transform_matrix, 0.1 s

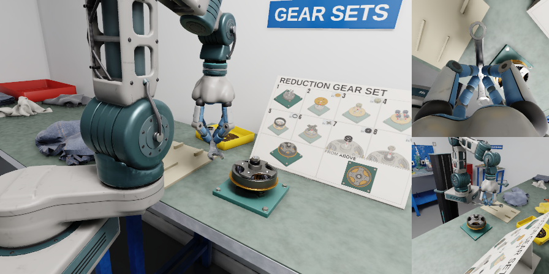R 384 -250 133, 0 0 -100, -57 -82 0, 17, tips 0 -17 155, 16 0 155, 0 19 156, -15 0 155. Base. Camera -241 -349 371, 92 17 -36, 20 -98 4
matrix: 0.822 -0.569 -0.002 0.384 -0.569 -0.822 -0.004 -0.250 0.001 0.005 -1.000 0.133; gripper: 0.017; thumb: 0.000 -0.017 0.155; index: 0.016 0.000 0.155; middle: 0.000 0.019 0.156; ring: -0.015 0.000 0.155
base: 0.000 0.000 0.000

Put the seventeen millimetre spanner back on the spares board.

matrix: 0.941 -0.337 -0.001 0.427 -0.337 -0.941 -0.005 -0.219 0.001 0.005 -1.000 0.131; gripper: 0.002; thumb: 0.000 -0.001 0.146; index: -0.009 0.000 0.139; middle: 0.000 -0.010 0.138; ring: 0.010 0.000 0.138
